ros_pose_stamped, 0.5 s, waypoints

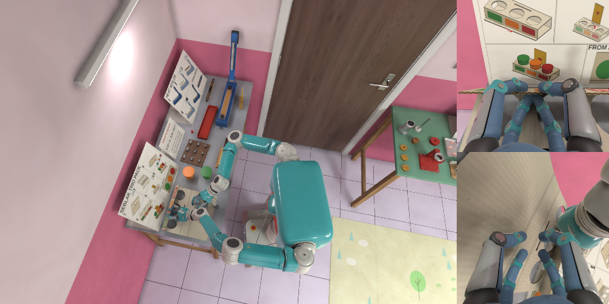R 557 -61 47, 69 42 -59, 73 -38 57, 30, tips 0 -22 123, 21 0 123, 0 21 123, -21 0 123. L 703 -17 57, 89 -20 -41, 12 -76 64, 11, tips 0 20 119, 19 0 120, 0 -5 122, -5 0 122. Base. Camera 398 407 1625, -2 -46 -89, -100 3 1
right_pose: {position: {x: 0.5570, y: -0.0606, z: 0.0472}, orientation: {x: 0.699, y: 0.555, z: 0.448, w: 0.053}}
right_gripper: {position: 0.0297}
right_thumb: {thumb_x: 0.0000, thumb_y: -0.0218, thumb_z: 0.1232}
right_index: {index_x: 0.0212, index_y: 0.0000, index_z: 0.1232}
right_middle: {middle_x: 0.0000, middle_y: 0.0213, middle_z: 0.1232}
right_ring: {ring_x: -0.0208, ring_y: 0.0000, ring_z: 0.1235}
left_pose: {position: {x: 0.7032, y: -0.0172, z: 0.0569}, orientation: {x: 0.809, y: 0.230, z: 0.475, w: 0.260}}
left_gripper: {position: 0.0114}
left_thumb: {thumb_x: 0.0000, thumb_y: 0.0196, thumb_z: 0.1193}
left_index: {index_x: 0.0187, index_y: 0.0000, index_z: 0.1195}
left_middle: {middle_x: 0.0000, middle_y: -0.0052, middle_z: 0.1222}
left_ring: {ring_x: -0.0053, ring_y: 0.0000, ring_z: 0.1220}
base: {forward: 0.0000, left: 0.0000, turn_left: 0.000}

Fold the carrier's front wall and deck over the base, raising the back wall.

right_pose: {position: {x: 0.5894, y: -0.0651, z: 0.0465}, orientation: {x: 0.706, y: 0.533, z: 0.461, w: 0.066}}
right_gripper: {position: 0.0302}
right_thumb: {thumb_x: 0.0000, thumb_y: -0.0216, thumb_z: 0.1236}
right_index: {index_x: 0.0216, index_y: 0.0000, index_z: 0.1233}
right_middle: {middle_x: 0.0000, middle_y: 0.0217, middle_z: 0.1233}
right_ring: {ring_x: -0.0213, ring_y: 0.0000, ring_z: 0.1236}
left_pose: {position: {x: 0.7056, y: -0.0171, z: 0.0576}, orientation: {x: 0.807, y: 0.236, z: 0.476, w: 0.258}}
left_gripper: {position: 0.0000}
left_thumb: {thumb_x: 0.0000, thumb_y: 0.0161, thumb_z: 0.1176}
left_index: {index_x: 0.0086, index_y: 0.0000, index_z: 0.1143}
left_middle: {middle_x: 0.0000, middle_y: 0.0161, middle_z: 0.1062}
left_ring: {ring_x: 0.0158, ring_y: 0.0000, ring_z: 0.1070}
base: {forward: 0.0003, left: 0.0000, turn_left: 0.000}
